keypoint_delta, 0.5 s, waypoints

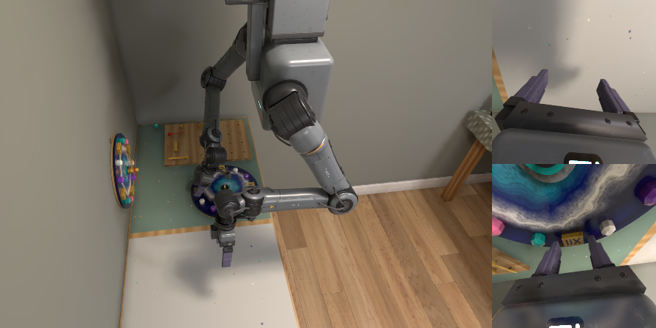R -180 1190 1022, -42 91 -6, 14 0 -99, 53. L -48 1062 638, -6 98 -19, 22 -18 -96, 94. Base. Camera 1233, 2 71 70, 100 -3 0

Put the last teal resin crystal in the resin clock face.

R450463567523503507492502538 L499500500 B500500500
